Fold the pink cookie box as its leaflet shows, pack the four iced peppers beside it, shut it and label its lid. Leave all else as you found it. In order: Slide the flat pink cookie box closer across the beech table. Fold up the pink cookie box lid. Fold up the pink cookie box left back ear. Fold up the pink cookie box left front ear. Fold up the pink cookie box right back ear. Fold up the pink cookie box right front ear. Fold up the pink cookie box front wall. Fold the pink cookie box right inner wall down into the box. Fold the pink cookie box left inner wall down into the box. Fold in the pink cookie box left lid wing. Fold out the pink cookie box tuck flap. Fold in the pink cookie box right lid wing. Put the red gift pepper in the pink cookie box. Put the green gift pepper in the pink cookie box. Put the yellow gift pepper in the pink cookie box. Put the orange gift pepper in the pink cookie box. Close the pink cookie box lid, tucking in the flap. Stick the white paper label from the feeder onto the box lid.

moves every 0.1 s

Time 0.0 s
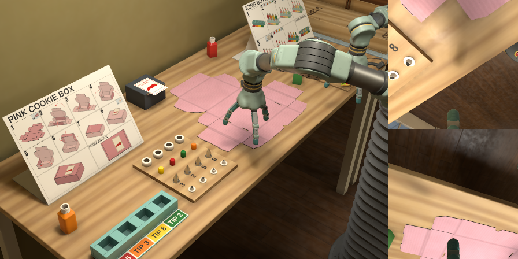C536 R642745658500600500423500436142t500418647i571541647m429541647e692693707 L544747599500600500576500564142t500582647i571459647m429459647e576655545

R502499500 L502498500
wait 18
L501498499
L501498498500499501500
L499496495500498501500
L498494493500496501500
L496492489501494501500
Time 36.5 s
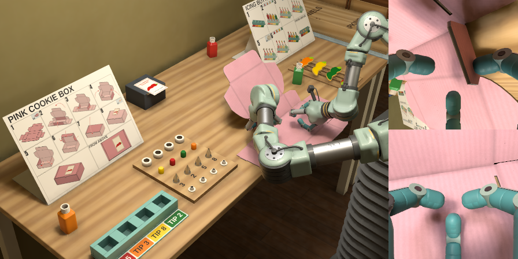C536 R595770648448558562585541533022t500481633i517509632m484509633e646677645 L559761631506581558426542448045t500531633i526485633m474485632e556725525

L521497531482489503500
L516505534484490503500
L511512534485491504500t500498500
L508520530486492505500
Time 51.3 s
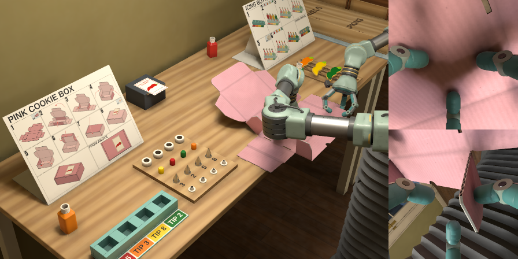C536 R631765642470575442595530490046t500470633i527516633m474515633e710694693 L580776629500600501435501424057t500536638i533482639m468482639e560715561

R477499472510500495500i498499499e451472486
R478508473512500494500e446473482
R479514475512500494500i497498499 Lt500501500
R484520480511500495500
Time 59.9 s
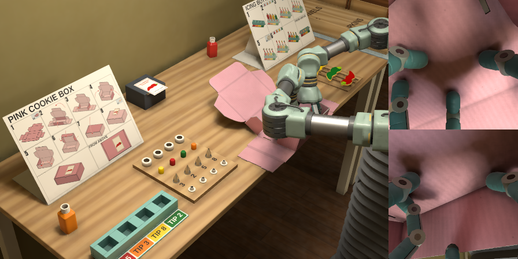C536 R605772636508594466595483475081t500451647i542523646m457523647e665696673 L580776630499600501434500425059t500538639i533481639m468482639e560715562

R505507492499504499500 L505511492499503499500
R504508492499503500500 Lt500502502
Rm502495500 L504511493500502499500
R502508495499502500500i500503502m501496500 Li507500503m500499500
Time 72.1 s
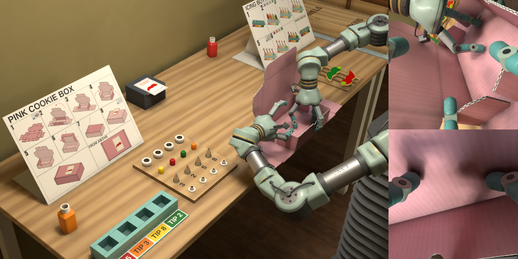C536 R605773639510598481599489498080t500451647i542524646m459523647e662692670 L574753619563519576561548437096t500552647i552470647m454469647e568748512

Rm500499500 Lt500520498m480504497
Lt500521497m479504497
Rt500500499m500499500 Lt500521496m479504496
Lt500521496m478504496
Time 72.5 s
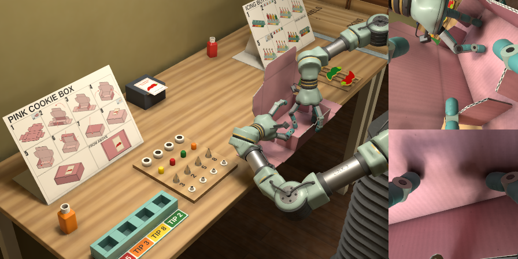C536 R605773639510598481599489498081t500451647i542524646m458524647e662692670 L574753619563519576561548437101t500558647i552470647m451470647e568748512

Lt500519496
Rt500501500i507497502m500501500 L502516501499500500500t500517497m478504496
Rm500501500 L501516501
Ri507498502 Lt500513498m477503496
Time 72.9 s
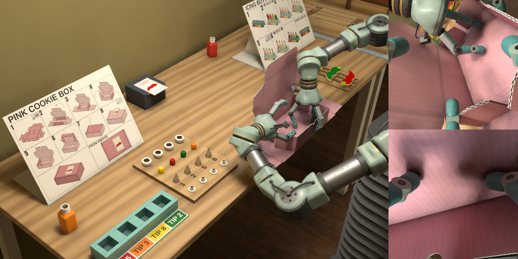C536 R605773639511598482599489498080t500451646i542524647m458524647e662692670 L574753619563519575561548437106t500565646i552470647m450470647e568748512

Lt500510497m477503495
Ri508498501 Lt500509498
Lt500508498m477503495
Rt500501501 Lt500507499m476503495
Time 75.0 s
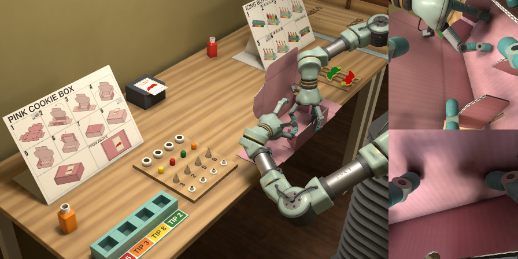C536 R605772639511598481599489498082t500451647i545523647m458524647e662692670 L576753621553519583568549445104t500561647i552470647m450469647e570750508

R502462500 Lm470504492
R502445499i499501500 L501517502
R505447503498506499500t500508496i491499500m507496495 Lt500506499m469504492
R512462510497518498500t500512492i489499500m510494491
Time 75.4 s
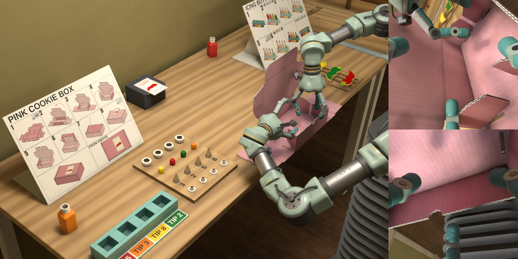C536 R607757639510597480599489495077t500455645i545523647m462522644e665683670 L576753621553519583568549445105t500561647i552470647m450469647e570750508

R518479518495530496500t500512491i489497496m511494489 Lm468504492
R522488522494537495500t500513489i489495491m511494490
R524492524493539494500t500509493i489494488m504498494
R524493524493539494500i490494489m503498497 Lm468504491
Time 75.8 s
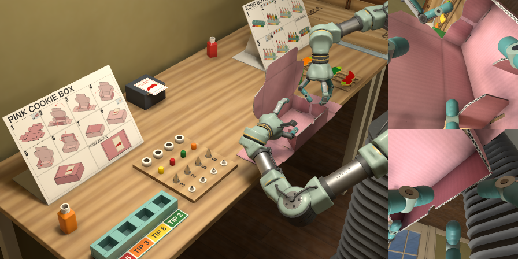C536 R614752646505595470588482457048t500470633i530517637m473516633e676681678 L576753621553519583568549445105t500562647i552470647m449469647e570750508

R524494523494539494500t500503502i493496500m505497498e541500522 Lt500505499
R524494523494540494500t500493506i500500499m498501502 Lm468505491
R523497522494540494500t500495501m497502502
R523502522494540494500 Lm467505491
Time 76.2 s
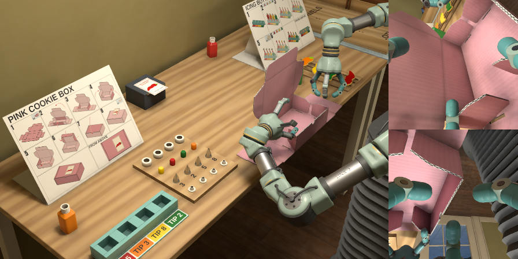C536 R621750653495593463559473424049t500466636i528516635m472516634e690681685 L576753621553519583568549445105t500561646i552470647m449469647e570750508

R523507521493540494500i502501499
R524510520493540494500
R524511519494540494500
R523510519494540494500 Lm467505490
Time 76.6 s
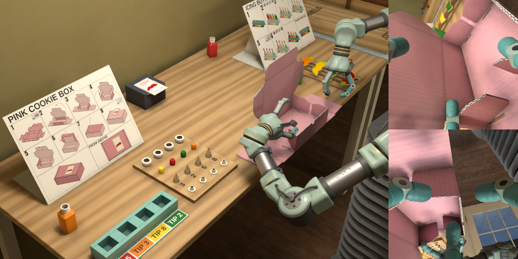C536 R629754660484591461517464408051t500466635i529517635m471517635e704685691 L576753621553519583568549445105t500561646i552470647m448469647e570750508

R523510519494540494500
R523510519494540494500
R522513519494540494500t500501499i499500500m501500500 Lm467506490
R519517517494540495500t500507497i491495496m508495496
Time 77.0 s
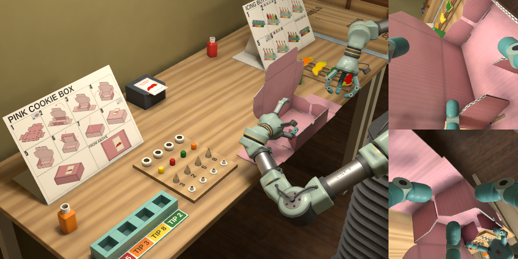C536 R636757666473590465473458413050t500467634i529517635m472517635e718688693 L576753622553519583567550445105t500561646i552470647m448470647e570750508

R517521516494540495500t500503498i497499498m502498498e530507501
R515524514493540495500t500505498i493496497m507496497e527509501 Lt500505500
R513526514493540494500t500512493i484491490m516491490 Lm467505491
R513527514493540494500t500498501i498499499m502499499
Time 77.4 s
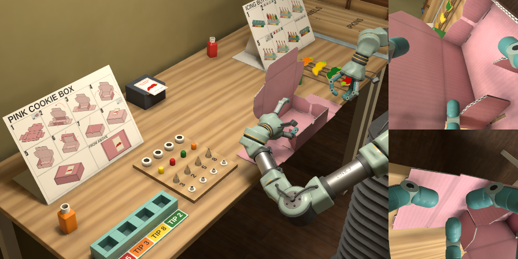C536 R641765672464589473435455438025t500477629i516510628m484509628e728691693 L576753622553519583567550445105t500562647i552470647m448470646e570750508

R510523511495533495500t500497502i505503502m495503502
R506514507497521497500 Lt500504499m467505491
hold
Ri502501501 Lt500503499
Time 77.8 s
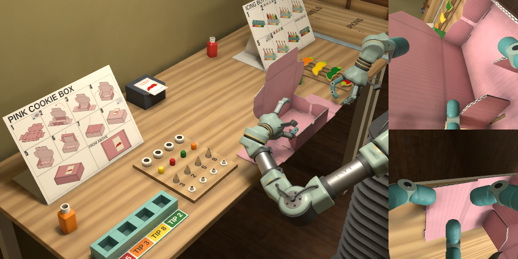C536 R644770674461590479421456457040t500471633i524514632m476514632e732693693 L577753622553519583567550445105t500561647i552470647m448470647e570750508

hold
hold
Lt500504500m467505491
hold
hold
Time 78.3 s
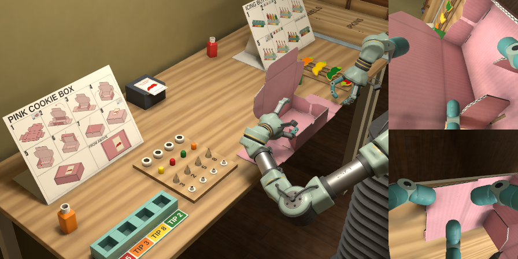C536 R644770674461590479421456457042t500471633i525514632m475514632e732693693 L577753621553519583567550445105t500561647i552470647m447470647e570750508

R498499500
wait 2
R499508500497502505500
R499517499495505509500
R500524499494506512500 L499518501499501497500
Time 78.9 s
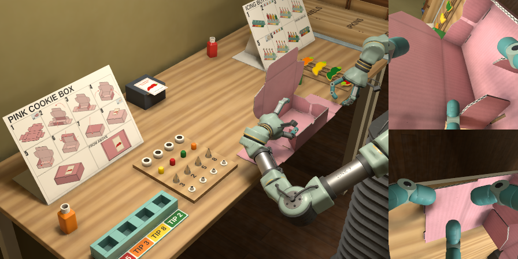C536 R643772674457587478422452460042t500471633i525514632m475514632e733696693 L577753621553519583567550445105t500561647i552470647m448470647e570750508

R498525500494505512500 L499518501498503497500
R487518499496503509500 L498518500498504497500t500504500
R477508499498502504500 L498517499498505497500m468505492
R477494497502499495500e470489504
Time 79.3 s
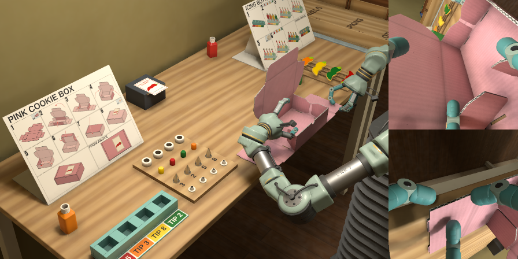C536 R640779674447581476426441466042t500471633i525514632m475514632e735704693 L577753621556520581565550443105t500560647i552470647m447470647e570749509

R484482497506497487500
R490471495510494482500 Lt500505499
R492464492511492480500 L498517500498501497500m469506491
R489458485510491482500 Lt500506499
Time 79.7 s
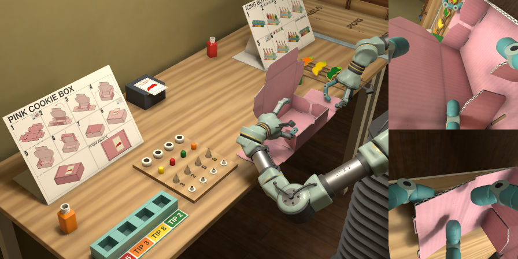C536 R636771672462590480420457458042t500471633i525514632m475514632e723693694 L577753621558519579564550442105t500560647i552470647m447469648e569749510

R484455480508490485500 L498517500
R479455473507490488500t500501499
R476457469506490491500 Lm470506491
R472463463505490493500e453465481 Lm471507491
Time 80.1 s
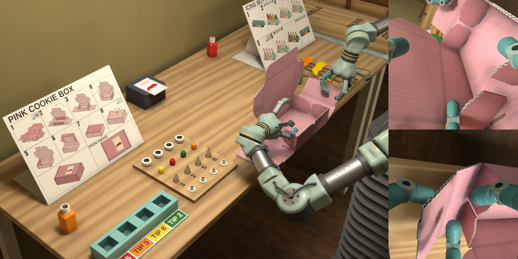C536 R631757665478596485420473446042t500470633i525514632m475514632e708679690 L576752621558519579564550441106t500561647i552470647m446469648e569749510

R469470460503490495500t500502499e453472480
R467479458502491497500e452480479
R466487457501491498500t500502499
R467496458500492499500 Lm470506491
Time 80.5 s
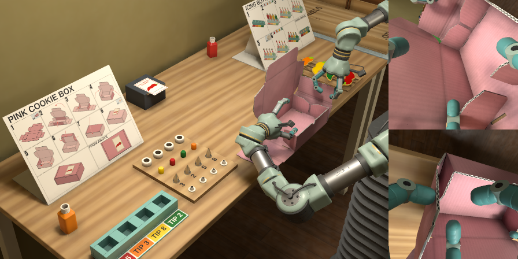C536 R621749651484598487426479436042t500471633i525514632m475514632e693671684 L576753621558519579564550441105t500560647i552470647m447470647e569749510

R468503459500492500500t500502499
R471512463500493500500
R477516471500494500500t500500499i501501500m499501500 Lt500506499m470506491
R493506495500494500500
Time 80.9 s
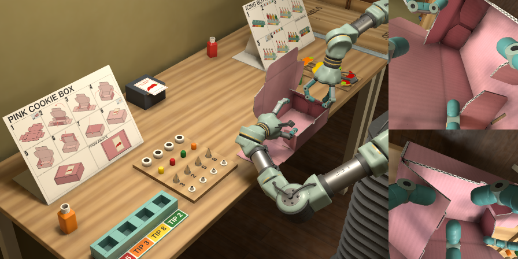C536 R611751639486598486431480430042t500471632i525514632m475515632e679673678 L576753621558519579564550441104t500560647i552470647m448470647e569749510

R511490520501494499500t500497501i504502502m496502502
R524477540502494499500t500497502 Lt500507499
R529473548503495498500t500496502i503501501
R525478554504496496500t500497502 Lt500508499m470505491
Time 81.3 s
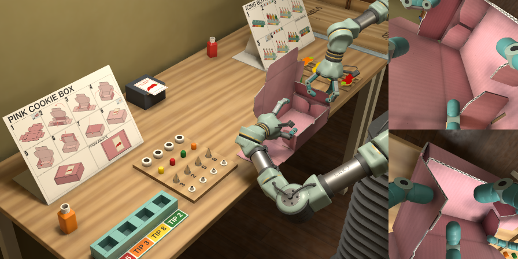C536 R617747648488598487436482425049t500468633i528516634m472516634e686670680 L576753621558519579564550441104t500560647i552470647m448471647e569749510

R520484558505498495500t500496504i504502504m496502504 Lm470505491
R516490561504499495500t500495505i504503505m496502505
R517494562503500497500t500497503
R519498563501500499500i501501502m499501502 Lt500508499m470504492
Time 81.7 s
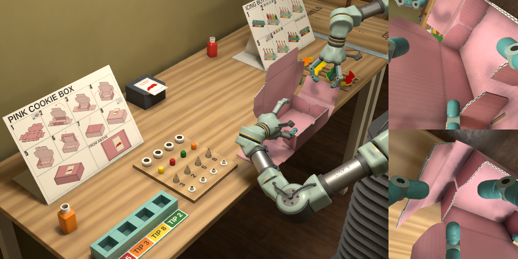C536 R622743665492599491437488423058t500463638i532518638m468518638e695667683 L576753621558519579564550441104t500560647i552470647m448471646e569749510

R521500559499500501500 Lm469504492
R516502542498500502500t500501500 Lt500509499
R509501522
R502500507t500499501
